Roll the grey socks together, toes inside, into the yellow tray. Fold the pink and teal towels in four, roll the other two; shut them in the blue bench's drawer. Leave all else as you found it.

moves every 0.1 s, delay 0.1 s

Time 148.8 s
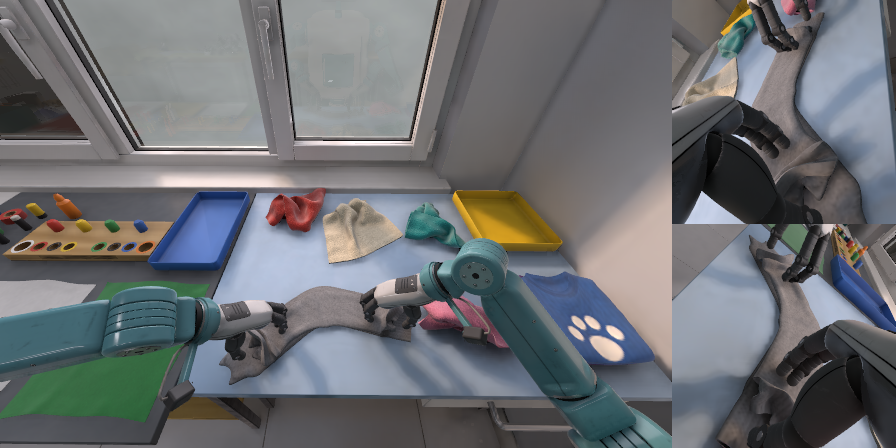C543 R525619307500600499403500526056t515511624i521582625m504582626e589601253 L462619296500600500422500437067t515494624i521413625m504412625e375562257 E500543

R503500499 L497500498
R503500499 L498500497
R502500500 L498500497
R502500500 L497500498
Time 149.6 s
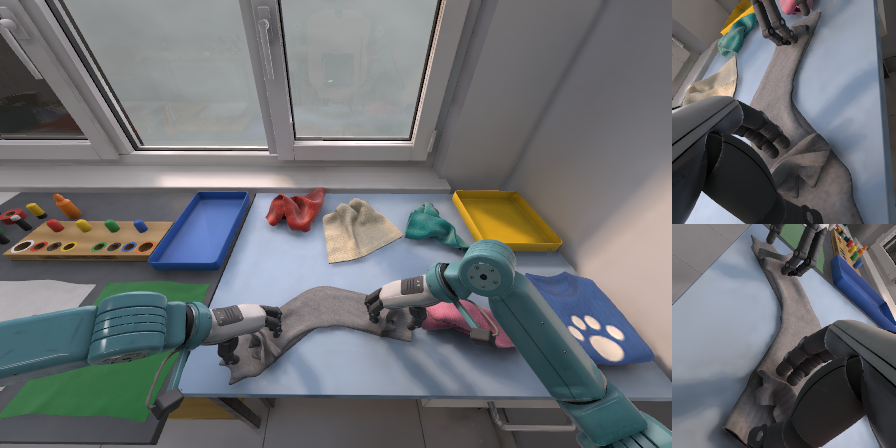C543 R528619306500600499403500526056t515511625i521582625m504582626e591600252 L460618294500600500422500437067t515494624i521413625m504412625e373560255 E500543

R503499500 L498500498
hold
hold
hold
R501493499 L499498500
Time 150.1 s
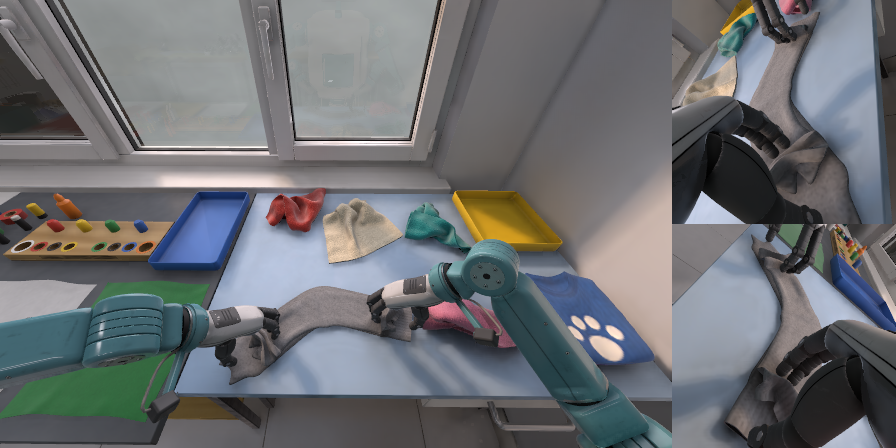C543 R529618306500600499403500526056t515511625i521582625m504582626e591600252 L459619294500600500422500437067t515494624i521413625m504412625e373560254 E500543

R502484499 L499496499
R506475500501501500500 L499494499
R510470502501503500500 L499493499
R517471506500506501500 L498493498
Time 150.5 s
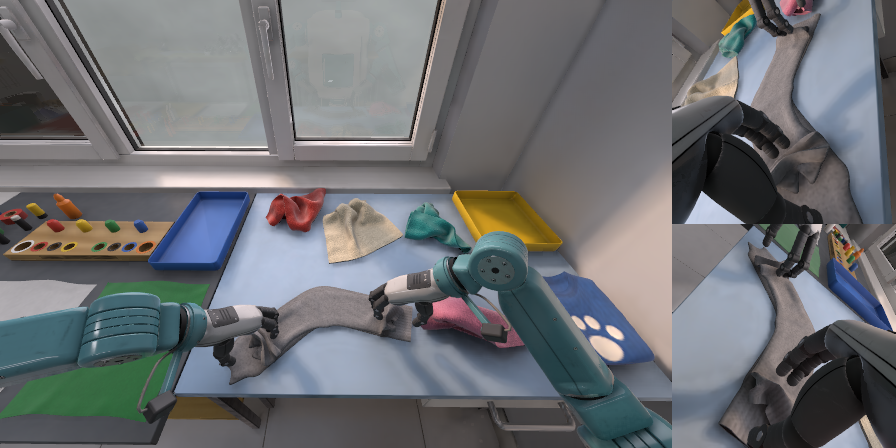C543 R530612306500600500404500527056t515511625i521582625m504582626e592599254 L459617293500600500422500437067t515494624i521413625m504412625e372559253 E500543

R524475510500510502500 L498493498
R528478511501512502500 L498493499
R528479512501512502500 L498492499
R528479512501512502500e510494499 L498492499
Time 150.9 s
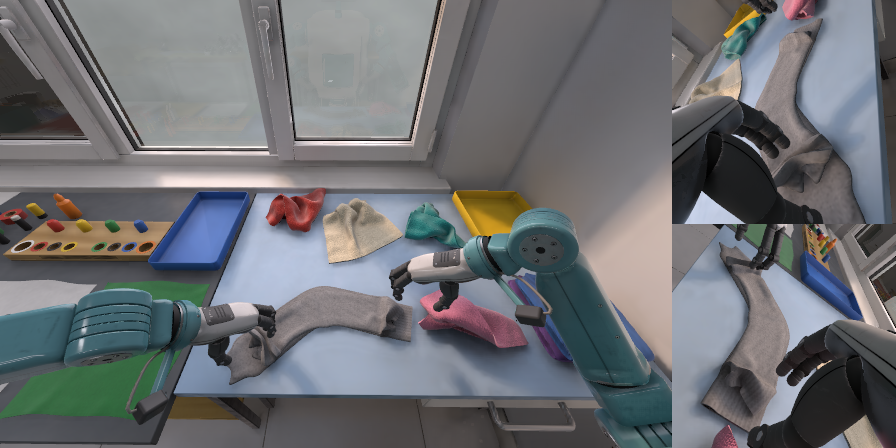C543 R539601310498600501408498539056t515511625i521582625m504582626e597595256 L458614293500600500422500437067t515494624i521413625m504412625e371557252 E500543

R528479512501513502500 L498493498
R528480512501513502500 L499493498
R527480512501512502500 L499493499
R522484510501510502500 L498494499
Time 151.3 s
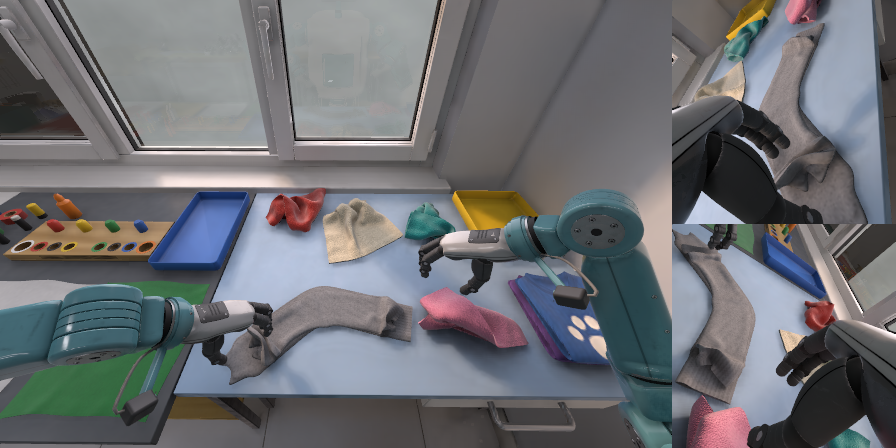C543 R551592315495600503417494555056t515511625i521582625m504582626e601592256 L457611292500600500422500437067t515494624i521413625m504412625e370555252 E500543

R516488507501507501500 L498496499
R509493504501504500500 L499498500
R503498501
hold
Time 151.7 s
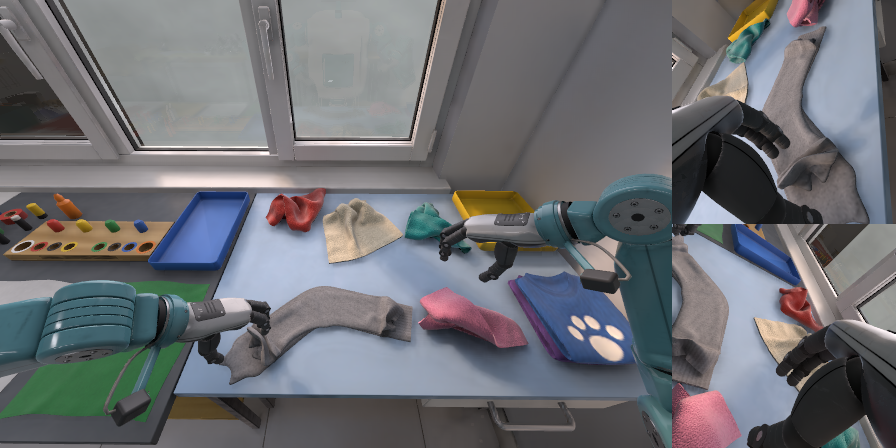C543 R558587318493600505423492564056t515511625i521582625m504582626e604589256 L457609292500600500422500437067t515494624i521413625m504412625e370554251 E500543

hold
hold
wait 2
R500501500 L500501500e502496502
Re497498496 Le501494501
